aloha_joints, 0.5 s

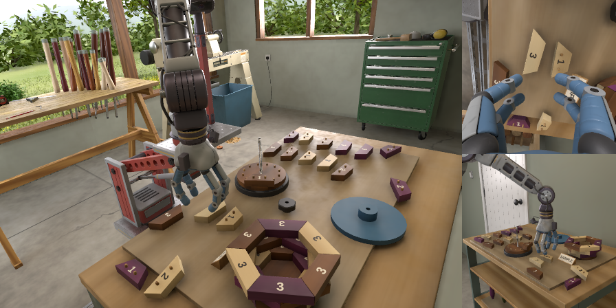R joints 40 33 94 0 54 -53, 743 -371 97, -1 1 -100, 97 24 -1, 51, tips 18 -34 146, 18 34 146, -18 34 146, -18 -34 146. Torso joints 382. Base. Camera 1175 -736 472, -61 67 -43, 76 64 -8
[0.690, 0.577, 1.647, 0.006, 0.935, -0.932, 0.41, 0.018, -0.034, 0.146, 0.018, 0.034, 0.146, -0.018, 0.034, 0.146, -0.018, -0.034, 0.146, 0.382, 0.000, 0.000, 0.000]

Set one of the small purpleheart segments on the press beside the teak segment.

[0.793, 0.668, 1.498, -0.005, 0.981, -0.131, 0.41, 0.018, -0.034, 0.146, 0.018, 0.034, 0.146, -0.018, 0.034, 0.146, -0.018, -0.034, 0.146, 0.382, 0.000, 0.000, 0.000]
